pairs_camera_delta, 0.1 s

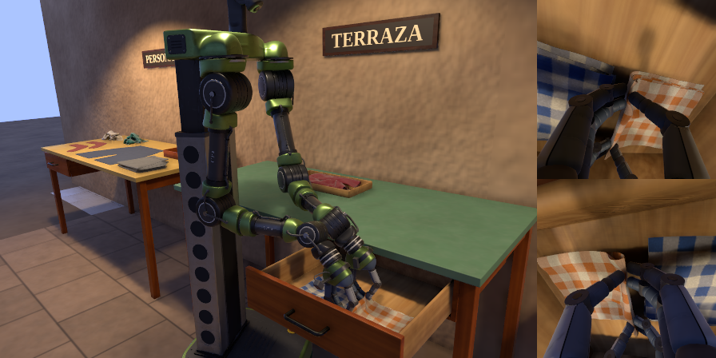R 211 376 1126, 17 97 18, -66 -2 75, 1, tips 0 -11 145, 12 8 146, -12 6 146. L 293 352 1206, 15 98 16, 83 -4 -56, 1, tips 0 11 144, 12 -7 146, -12 -7 146. Base. Camera 1355, -4 -96 -26

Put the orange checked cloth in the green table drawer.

R: position x=-3 y=+0 z=+3 rotation rx=+0.9 ry=-0.3 rz=+0.8 grip=+33 thumb thumb_x=+0 thumb_y=-16 thumb_z=+1 index index_x=+0 index_y=+18 index_z=+1 middle middle_x=+0 middle_y=+20 middle_z=+0 | L: position x=-2 y=+0 z=+3 rotation rx=+0.9 ry=-0.2 rz=+0.7 grip=+33 thumb thumb_x=+0 thumb_y=+16 thumb_z=+2 index index_x=+0 index_y=-19 index_z=+1 middle middle_x=+0 middle_y=-19 middle_z=+1 | base forward=+0 left=+0 turn_left=+0.0
